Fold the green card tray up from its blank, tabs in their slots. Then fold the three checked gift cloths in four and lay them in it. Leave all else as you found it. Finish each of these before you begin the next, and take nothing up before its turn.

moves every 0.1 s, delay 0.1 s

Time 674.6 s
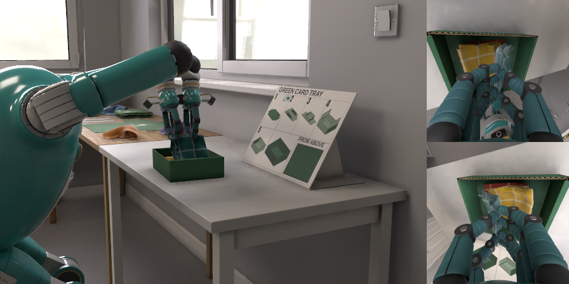C510 R471567634521594472467533588000t500493645i512507646m488505647e476507578 L484568639505594465534465412000t500508646i512496647m488496647e422521704

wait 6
R499501503 L499501503
R498502505 L498502505
R498503507 L497503507501500501500
R498503507501499500500e496499506 L497504507
R497505507 L497505508
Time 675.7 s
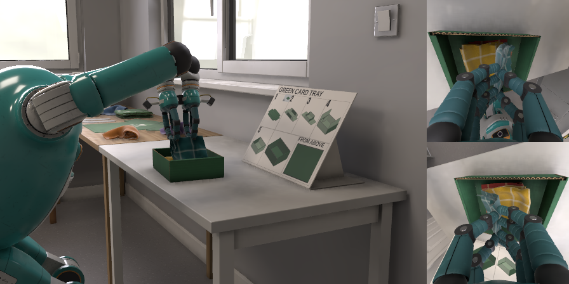C510 R471567636521594472467533588000t500493645i512507646m488505647e475507580 L484569641505594466534466412000t500508646i512496647m488496647e421521705

R497505507 L497505508501500500500
R497506508501500500500 L498506507
R497507508502500501500 L498507507502500501500
R498509507503500501500 L497509507503500501500
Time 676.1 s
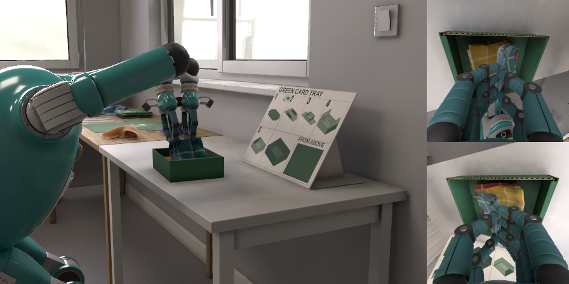C510 R470570639521594474466532588000t500493645i512507646m488505647e474508582 L482572644504594467534467412000t500508646i512496647m488496647e419522707

R498510506503500501500 L498510507503500501500
R498510505503500501500 L498510505502500501500
R498510503503500501500 L499510503503500501500
R499510501503500501500 L500510501503500501500
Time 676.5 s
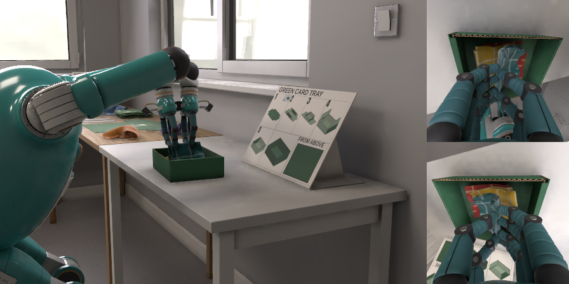C510 R469574642519596478465528590000t500493645i512507646m488505647e474511583 L481576647503595470534471411000t500508646i512496647m488496647e419523708

R500509500503500501500 L500509500503500502500
R500508500503500502500 L500508500503500502500
R500507500503500502500 L500507500503500501500
R500506500502500501500 L500506500503500500500
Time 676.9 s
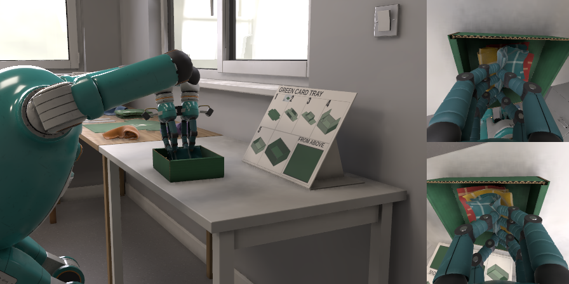C510 R468578642517597482465523591000t500493645i512507646m488505647e476513581 L481580647500597475535476409000t500508646i512496647m488496647e420524707

R500505500502500500500 L500505500502500500500e503497497
R500503500 L500503500501500501500
hold
hold
